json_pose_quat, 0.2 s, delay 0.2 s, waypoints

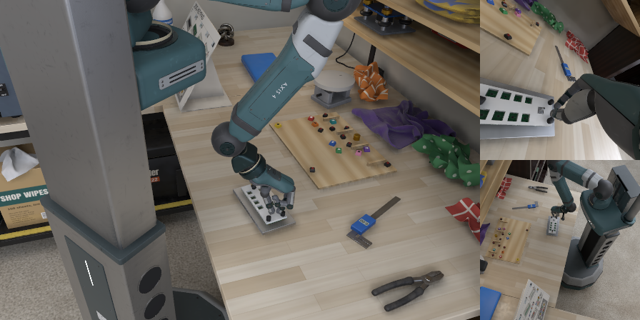R 228 -222 55, 0 0 -100, 56 -83 0, 0, tips 15 38 124, 16 55 126, 6 43 75. Base. Camera -430 -616 761, 64 49 -59, 62 -79 2
{"arm": {"position": [0.228, -0.222, 0.055], "rotation": [0.000, -0.956, -0.293, 0.001], "gripper": 0.000, "thumb": [0.015, 0.038, 0.124], "index": [0.016, 0.055, 0.126], "middle": [0.006, 0.043, 0.075]}, "base": [0.000, 0.000, 0.000]}

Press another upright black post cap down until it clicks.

{"arm": {"position": [0.249, -0.233, 0.049], "rotation": [0.000, -0.951, -0.310, 0.001], "gripper": 0.001, "index": [0.016, 0.055, 0.125]}}
